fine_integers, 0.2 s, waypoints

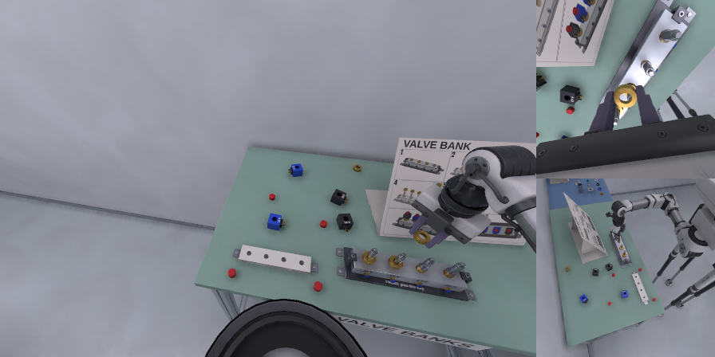R 568 -294 150, 0 1 -100, -72 -69 -1, 31. Base. Camera 249 15 610, 68 13 -72, 19 -98 0
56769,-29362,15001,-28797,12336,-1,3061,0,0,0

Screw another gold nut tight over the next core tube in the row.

54528,-32743,13162,-30118,8793,115,2001,1,-7,0
